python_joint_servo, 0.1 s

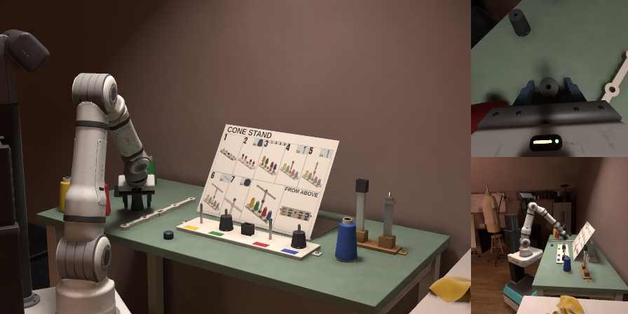R joints -55 11 124 51 14 -65, 329 460 20, 17 58 -79, 96 -29 0, 62. Torso joints 297. Base. Camera -238 -1540 655, 41 89 -23, 91 -42 1
arm.servo_j([-0.959, 0.193, 2.162, 0.898, 0.251, -1.137])
arm.gripper.move(0.062)
torso.move(0.297)
base.move(0.000, 0.000, 0.000)

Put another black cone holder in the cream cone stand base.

arm.servo_j([-0.959, 0.193, 2.163, 0.900, 0.251, -1.140])
arm.gripper.move(0.022)
